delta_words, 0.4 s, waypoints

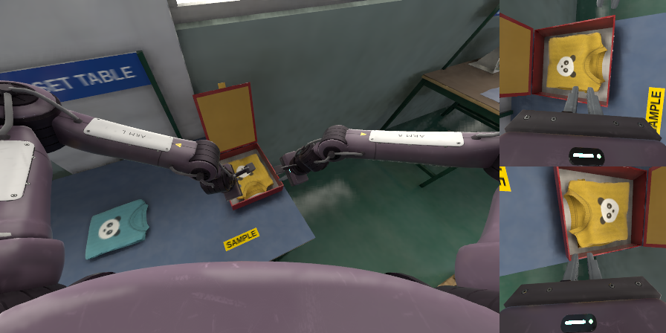R 124 569 358, -30 91 27, -36 -37 85, 16. L -50 555 316, 18 87 45, 36 37 -86, 16. Base. Head 0 54. Camera 696, 0 82 58, 100 0 0

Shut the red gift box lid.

R right 8 up 4 near 4 tipaway 0 open 38 L left 10 up 30 away 20 tipaway 0 open 27 B500500500
